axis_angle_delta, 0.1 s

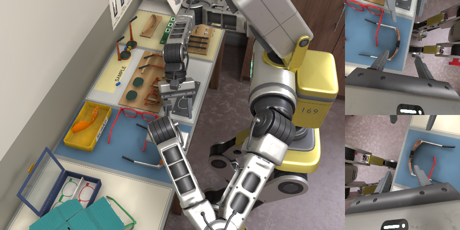R 314 73 113, -18 47 -87, 93 37 0, 61. L 314 193 129, -4 -46 -89, -100 10 0, 70. Base. Camera 202 827 1040, 11 -63 -77, -98 -18 1

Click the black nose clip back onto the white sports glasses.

right position: -1.9 -2.3 2.7; rotation: -0.92 -0.39 0.00 4.6; gripper: 10.1
left position: -1.2 3.8 2.4; rotation: 0.99 -0.14 0.00 3.2; gripper: 11.0
base: 0.0 0.0 0.0
